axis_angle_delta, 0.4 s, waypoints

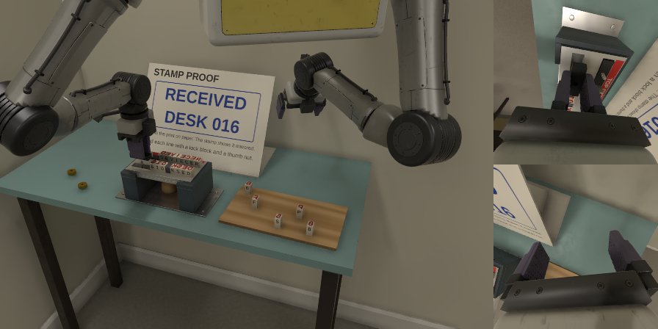R 261 -121 961, 57 0 -82, 0 -100 0, 94. L 235 315 892, 0 1 -100, 86 -50 -1, 19. Base. Camera -754 218 1422, 84 -16 -52, -19 -98 0

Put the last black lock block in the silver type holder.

right position: 0.0 0.0 0.0
left position: -0.1 0.1 -0.3; rotation: -0.30 0.55 -0.78 0.1; gripper: 1.3
base: 0.0 0.0 0.0
